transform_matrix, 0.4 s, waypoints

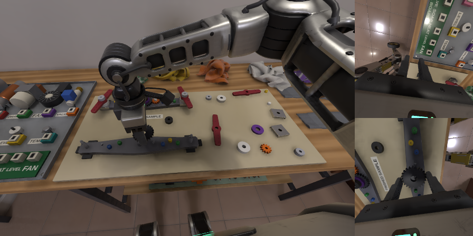R 366 50 935, 0 0 -100, -100 -3 0, 63. L 301 429 1014, 0 0 -100, 100 -10 0, 24. Base. Head -10 49. Camera 116 -13 1269, 64 -11 -76, -17 -99 0
right matrix: 0.026 -1.000 -0.002 0.366 -1.000 -0.026 -0.003 0.050 0.003 0.002 -1.000 0.935; gripper: 0.063
left matrix: 0.099 0.995 -0.001 0.301 0.995 -0.099 0.000 0.429 0.000 -0.001 -1.000 1.014; gripper: 0.024
base: 0.000 0.000 0.000
head: -0.170 0.862

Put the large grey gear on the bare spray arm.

right matrix: 0.031 -1.000 0.000 0.361 -1.000 -0.031 0.002 0.071 -0.002 0.000 -1.000 0.925; gripper: 0.053
left matrix: 0.098 0.995 0.004 0.300 0.995 -0.098 0.001 0.429 0.002 0.004 -1.000 1.014
head: -0.168 0.862
